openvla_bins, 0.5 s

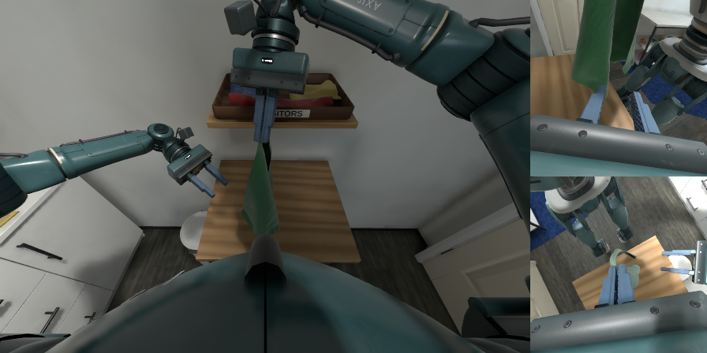R -5 -73 310, -14 92 37, -95 -22 20, 2. L -130 29 479, 76 65 -4, -56 62 -56, 39. Base. Head 0 48. Camera 596, 0 -67 -74

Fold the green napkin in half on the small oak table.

128 128 128 129 122 120 7 131 128 129 127 131 131 90 128 128 128 128 128
